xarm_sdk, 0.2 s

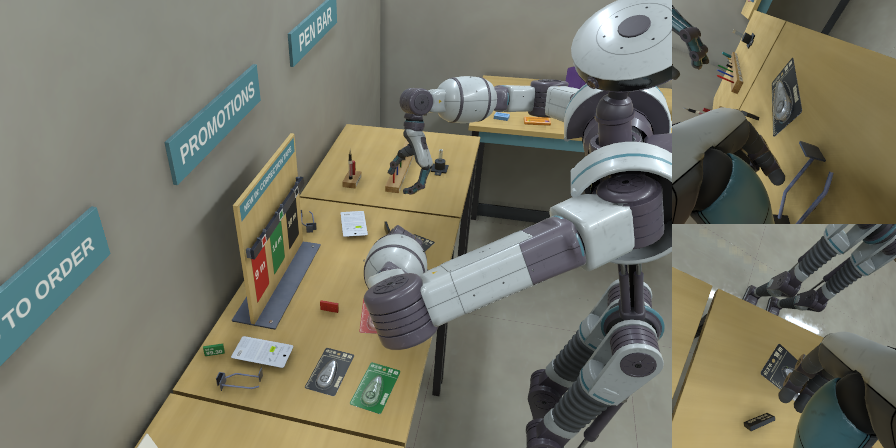R 584 -372 173, 55 12 -82, -77 46 -45, 64, tips 21 16 153, 30 100 155, 6 100 154. L 572 -60 29, 46 -2 -89, 3 100 -1, 35, tips 22 -19 153, 22 -96 155, 8 -54 93. Base. Camera 247 1332 1183, 26 -79 -56, -96 -29 -4
right.set_servo_cartesian([583.6, -372.4, 173.2, -151.5, 20.4, -110.1])
right.set_gripper_position(459)
right.move_thumb(21.5, 15.6, 153.0)
right.move_index(29.7, 100.3, 154.5)
right.move_middle(5.9, 100.3, 154.2)
left.set_servo_cartesian([572.5, -60.2, 28.9, -179.2, 27.1, 178.9])
left.set_gripper_position(253)
left.move_thumb(21.6, -19.3, 153.2)
left.move_index(21.6, -95.8, 154.6)
left.move_middle(8.4, -54.3, 93.4)
base.move(0.0, 0.0, 0.0)

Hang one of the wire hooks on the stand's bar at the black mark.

right.set_servo_cartesian([583.4, -372.3, 173.4, -151.5, 20.4, -110.1])
right.move_index(29.7, 99.7, 154.2)
right.move_middle(5.9, 100.2, 154.0)
left.set_servo_cartesian([572.5, -60.2, 20.9, -179.1, 27.2, 178.9])
left.set_gripper_position(216)
left.move_thumb(21.5, -22.0, 153.2)
left.move_index(21.6, -90.8, 154.6)
left.move_middle(8.4, -54.3, 93.5)
